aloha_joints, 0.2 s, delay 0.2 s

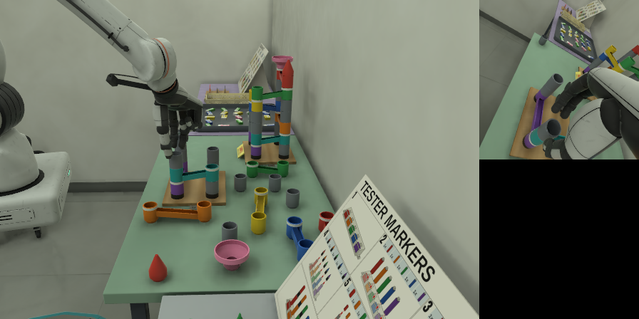R joints 13 1 131 36 58 -125, 470 50 168, 0 2 -100, 47 88 2, 49, tips 21 31 176, 33 101 178, 9 102 178, -14 57 94, -30 55 84. Torso joints 528. Base. Camera 359 -988 556, 26 89 -38, 96 -28 0
[0.224, 0.009, 2.295, 0.623, 1.017, -2.185, 0.36, 0.021, 0.031, 0.176, 0.033, 0.101, 0.178, 0.009, 0.102, 0.178, -0.014, 0.057, 0.094, -0.030, 0.055, 0.084, 0.528, 0.000, 0.000, 0.000]

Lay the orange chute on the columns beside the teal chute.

[0.344, -0.130, 2.334, 0.439, 1.237, -2.285, 0.36, 0.021, 0.031, 0.176, 0.033, 0.101, 0.178, 0.009, 0.102, 0.178, -0.014, 0.057, 0.094, -0.030, 0.055, 0.084, 0.528, 0.000, 0.000, 0.000]
